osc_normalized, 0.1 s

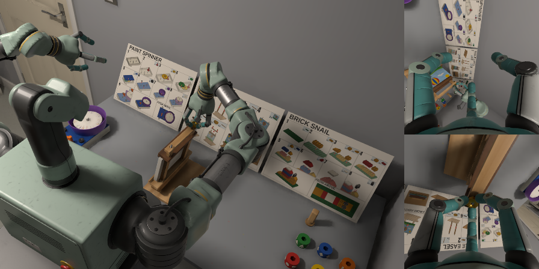R 598 -3 297, 1 20 -98, 22 96 20, 17, tips 0 -15 145, 17 7 146, -14 9 146. L 507 361 501, 81 -14 -58, 56 51 66, 82, tips 0 49 147, 42 -24 147, -42 -24 147. Camera -224 -400 1129, 65 29 -70, 46 -88 7

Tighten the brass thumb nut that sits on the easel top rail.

[0.000, 0.000, 0.000, -0.004, -0.002, -0.005, 0.96, 0.000, 0.000, 0.000, -0.005, 0.008, 0.000, 0.000, 0.000, 0.000, 0.000, 0.000, 0.000, 0.000, 0.000, 0.000, -0.15, 0.000, 0.000, 0.000, 0.000, 0.000, 0.000, 0.000, 0.000, 0.000]
